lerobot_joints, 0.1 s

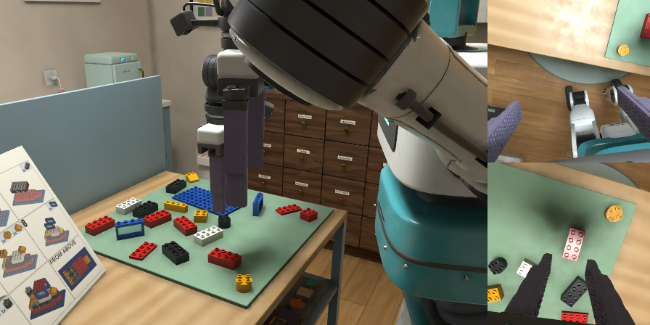R joints 115 27 -114 104 -71 74 -98, 428 -102 988, 0 0 -100, 21 98 0, 45. L joints 125 43 -92 116 123 -98 75, 339 155 1145, 0 0 -100, 0 -100 0, 128. Torso joints 390. Base. Camera 246 696 1354, 17 -93 -33, -98 -18 0
{"right_j1.pos": 114.6, "right_j2.pos": 27.0, "right_j3.pos": -114.2, "right_j4.pos": 104.3, "right_j5.pos": -70.9, "right_j6.pos": 73.7, "right_j7.pos": -98.0, "right_grip.pos": 35, "left_j1.pos": 124.9, "left_j2.pos": 42.9, "left_j3.pos": -92.1, "left_j4.pos": 116.4, "left_j5.pos": 122.7, "left_j6.pos": -97.7, "left_j7.pos": 75.4, "left_grip.pos": 100, "t1.pos": 390.4, "forward.pos": 0.0, "left.pos": 0.0, "turn_left.pos": 0.0}

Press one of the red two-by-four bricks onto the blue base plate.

{"right_j1.pos": 110.4, "right_j2.pos": 25.2, "right_j3.pos": -117.9, "right_j4.pos": 104.3, "right_j5.pos": -75.6, "right_j6.pos": 67.6, "right_j7.pos": -93.0, "right_grip.pos": 35, "left_j1.pos": 124.9, "left_j2.pos": 42.9, "left_j3.pos": -92.1, "left_j4.pos": 116.5, "left_j5.pos": 122.6, "left_j6.pos": -97.6, "left_j7.pos": 75.5, "left_grip.pos": 100, "t1.pos": 391.3, "forward.pos": -0.2, "left.pos": 0.0, "turn_left.pos": 0.0}
